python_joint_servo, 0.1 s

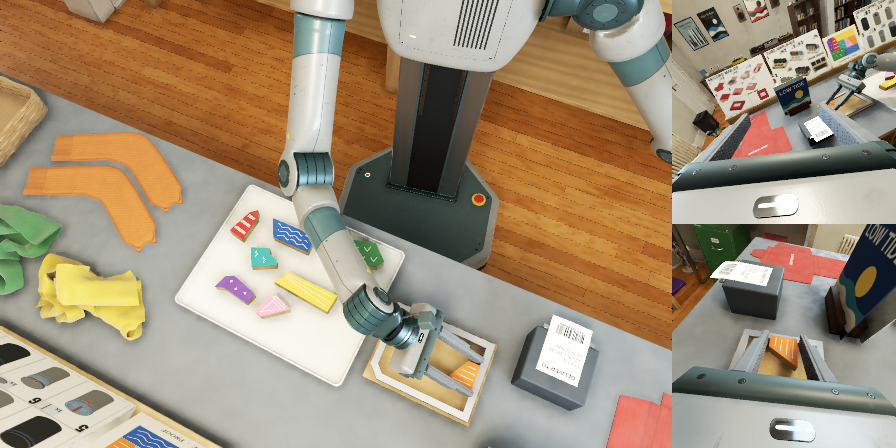R joints 40 1 -41 73 -116 63 -47, 664 188 43, 12 81 -57, 99 -14 0, 57. L joints -1 37 59 135 86 -89 157, 453 483 342, 88 -35 -33, -42 -89 -19, 128. Torso joints 795. Base. Camera 905 39 1115, -40 -16 -90, -27 96 -4
right.servo_j([0.702, 0.017, -0.710, 1.283, -2.017, 1.102, -0.821])
right.gripper.move(0.057)
left.servo_j([-0.020, 0.653, 1.024, 2.350, 1.498, -1.552, 2.745])
left.gripper.move(0.128)
torso.move(0.795)
base.move(0.000, 0.000, 0.000)

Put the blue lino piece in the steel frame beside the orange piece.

right.servo_j([0.717, 0.029, -0.709, 1.334, -2.022, 1.131, -0.769])
